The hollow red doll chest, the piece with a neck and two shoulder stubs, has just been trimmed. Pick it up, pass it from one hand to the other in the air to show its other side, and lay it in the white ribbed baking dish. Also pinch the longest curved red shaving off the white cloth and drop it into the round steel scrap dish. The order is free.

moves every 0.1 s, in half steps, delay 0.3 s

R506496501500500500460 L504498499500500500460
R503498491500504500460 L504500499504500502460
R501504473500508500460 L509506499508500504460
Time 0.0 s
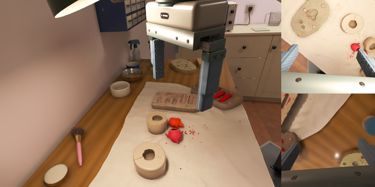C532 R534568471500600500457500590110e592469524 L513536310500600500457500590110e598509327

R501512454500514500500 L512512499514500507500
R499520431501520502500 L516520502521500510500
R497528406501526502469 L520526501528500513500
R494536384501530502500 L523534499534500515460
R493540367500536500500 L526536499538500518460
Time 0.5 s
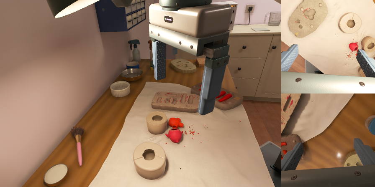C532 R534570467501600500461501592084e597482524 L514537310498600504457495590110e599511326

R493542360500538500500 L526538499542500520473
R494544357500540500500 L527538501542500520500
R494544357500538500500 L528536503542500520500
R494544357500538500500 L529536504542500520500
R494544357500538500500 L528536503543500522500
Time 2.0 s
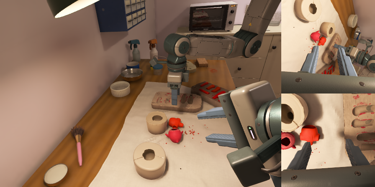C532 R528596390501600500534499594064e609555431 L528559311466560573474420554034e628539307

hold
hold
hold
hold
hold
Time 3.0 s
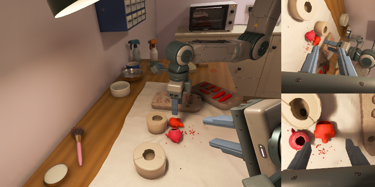C532 R528599381500600500541500591064e609555420 L529561311462551577478414546034e633542305

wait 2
R497512495500504500500
R493530490500506500500
R491550487500508500500
R494562487500506500500
R496568491
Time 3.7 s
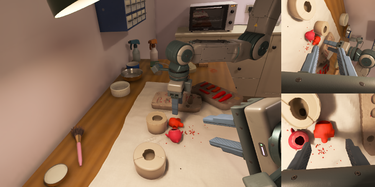C532 R528599381500600500542500591064e609555420 L530560311462551577478414546034e633542305

R498568497
R500560500
R501548502
R501530502
hold
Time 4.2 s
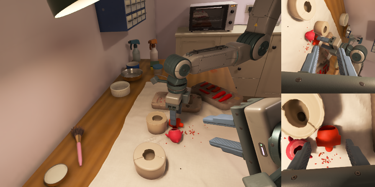C532 R526610379501600500545500589064e608554418 L529560311462551577478414546034e633542305

hold
R502498499500502500497
hold
hold
R503498501500500500497
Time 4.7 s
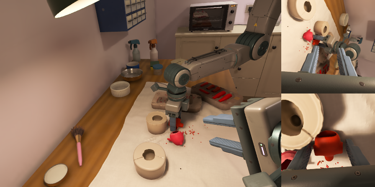C532 R526617379500600500545500589064e608554418 L530560311462551577478414546034e633542305

hold
R501498502500500500497
hold
hold
hold
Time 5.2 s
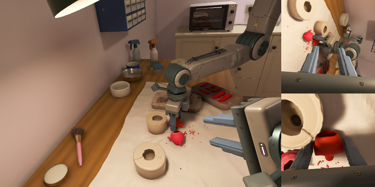C532 R526617379500600500546500589058e608554418 L530560311462551577478414546034e633542305

hold
R502470499 L502500503503502501500
R502442499 L503502505507502503500
R501410497497500502500 L504504507509500503500
R500394493495500503500 L506506508511500505500
R501402483486498507500 L507506510512500507500
R499420469476498511500 L506508513512500507500
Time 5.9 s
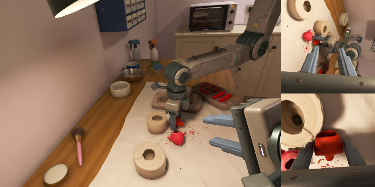C532 R526614379501600500546500589056e608554418 L530561311463550578478413545034e633542305

R497446459467498515500 L506508513514500507500
R494460451460498519500 L505510511514500507500
R494468448456498520500 L505508511514500507500
R495470446454498521500 L505508511513500506500
R495472446454498521500 L505508511512500507500
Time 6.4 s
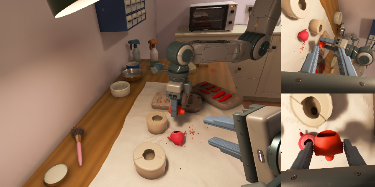C532 R526597375495599490545512589056e610555420 L530562313461542582482409538034e634543305

R495470446454498521500 L507508510512500507500
R493470447454498521500 L507508510513500508500
R493468447454498521500 L507508510514500507500
R495468446454498521500 L505508511514500507500
R496466447454498521500 L505508511513500506500
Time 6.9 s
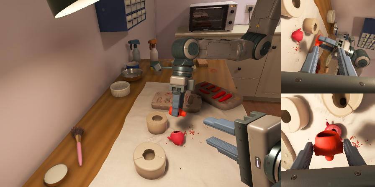C532 R525592365482590461540543581056e615557425 L531565315459533585486406530034e636544305

R496466447452498522500 L505508511513500506500
R497466449452498522500 L507508510512500507500
R497466449453498524500 L507508510514500507500
R496464450455500523500 L507508510513500508500
R497464452454500521500 L506508508514500507500
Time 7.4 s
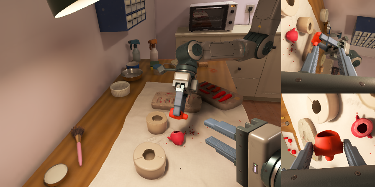C532 R523586354472571435531571564056e620557429 L531567317458523588490403521034e637544306

R497462452454498521500 L506508508513500506500
R497464452454498521500 L505508511513500506500
R498462453454498521500 L505508511512500507500
R498462453454498521500 L505508511513500508500
R497462456456498520500 L507508510512500507500
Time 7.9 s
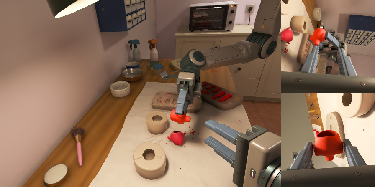C532 R522580344464543417518590539056e624558429 L532569319457513590495401512034e637545306

R498466461460500519500 L506506508512500507500
R499472469467500515500 L504504507511500505500
R499480481476500511500 L503502505
R501488490487500506500
hold
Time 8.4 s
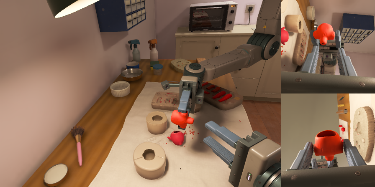C532 R521573335462511408505599510056e624558425 L533571321457504590499400504034e637544306

hold
R503496501
hold
L502498503
L498498511
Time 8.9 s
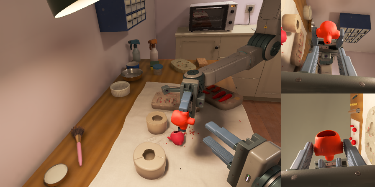C532 R521571333461500408500600500056e623557423 L533571321457500590501400500034e636544306

L491498523498500501500
L485498534497500502500
L478498543497498502500
L478498543
L480498542
L485496534498500501500
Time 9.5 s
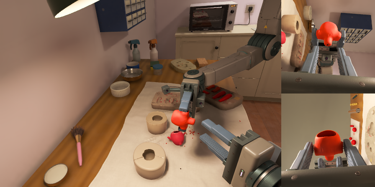C532 R521571333461500408500600500056e623557423 L531572325457501590501400501034e635544307

L490496528
L494496516
hold
hold
L501498502500500500496
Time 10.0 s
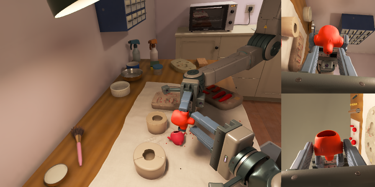C532 R521571333461500408500600500056e623557423 L528572332457501590502400502034e633543312

hold
hold
L503496501500500500496
hold
L503496501500500500496
hold
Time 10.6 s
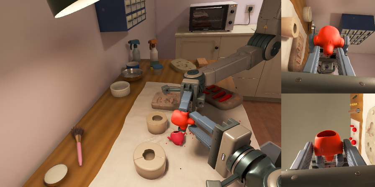C532 R521571333461500408500600500056e623557423 L527572333457501590502400502030e632543313

L503498501500500500496
hold
L503496501500500500496
hold
hold
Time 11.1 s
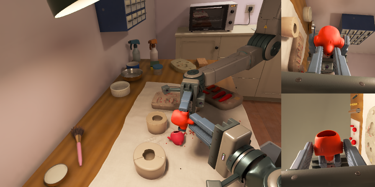C532 R521571333461500408500600500056e623557423 L527572333457502590502400502019e632543313

hold
hold
R503498501500500500516
hold
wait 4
R506496513
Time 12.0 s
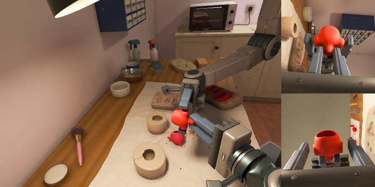C532 R521572333462500408500600500072e623557423 L527572333457502590501400502019e633543313

R517496537
R528498568502500499500
R537502595503502498500
R533508610512504492500
R521516614522506486500
R507524611530508480500
R498530605537510476500
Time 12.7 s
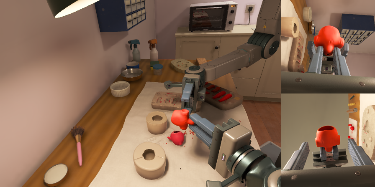C532 R525572343461502408501600501072e627558430 L527572332457502590501400502019e633543313

R493534605538510474462 L500498500
R492534604540510473500
R492534607539512472500
R493534605540512471500
R495534607540512471500
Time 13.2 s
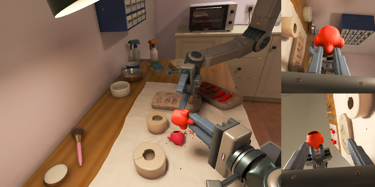C532 R526577364458526413516596522072e630557449 L527572333457502590501400502019e632543313

R495534607542512472500
R496532609542512472500
R494532610542512472500
R496530609540510471500
R496530609540510471500
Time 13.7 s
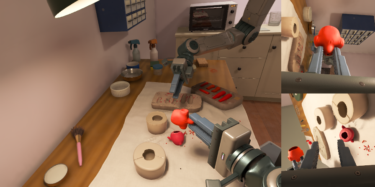C532 R524585385461556427536582544034e627552466 L527572333457502590501400503019e632543313

R497530610542510472500
R497530610542512472500
R498528609542512472500
R498526609542512472500
R500526611542510472500
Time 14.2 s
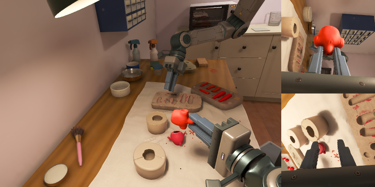C532 R523591406470580449553559561034e620546478 L527572333457502590501400503019e632543313

R500526611542510472500
R500524611540510471500
R501526610540512471500
R502522604539510472500
R502518590535510477500
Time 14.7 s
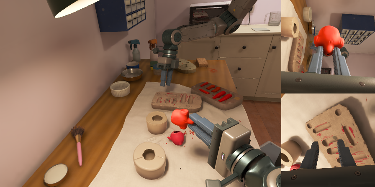C532 R522597428484595475566530569034e612542483 L527572333457502590501400503019e632543313

R502512568525506483500
R502504539515504490500
hold
hold
hold
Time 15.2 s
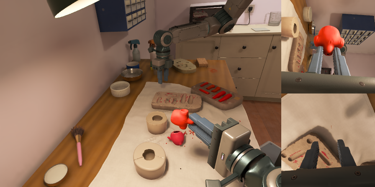C532 R522602446499600498573502568034e606540483 L527572333457502590501400503019e632543313

hold
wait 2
R501502502501508502494
R499508503501520502500
R499518506501532502500
R497522507500542500500
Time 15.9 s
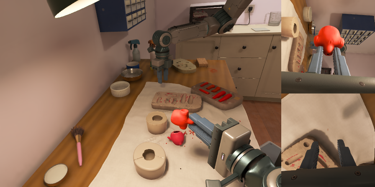C532 R522602447500600499574500568034e605540483 L527572333457502590501400503019e632543313

R498526508500546500500
R497528509500550500500
R497528509501550502500
R498530508501548502500
R500534507501540502500
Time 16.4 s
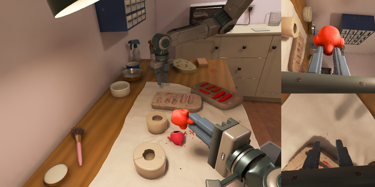C532 R521606449500600500587500549028e605541482 L527572333457502590501400503019e632543313

R499538506501530502500
R501538504
R501536502500510500500
R504524499
hold
